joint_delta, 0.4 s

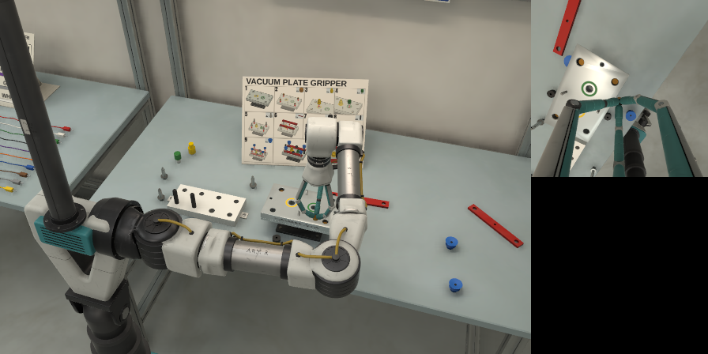R joints 96 90 -79 104 -87 103 13, 402 -479 136, 0 0 -100, -100 -1 0, 3, tips 0 -7 197, 8 3 198, -8 3 198. Torso joints 305. Base. Camera -611 -688 1246, 69 24 -68, 31 -95 -2

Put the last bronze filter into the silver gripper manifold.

R506382496572525498694497t500508497i487493494m513494494 T503 B500500500
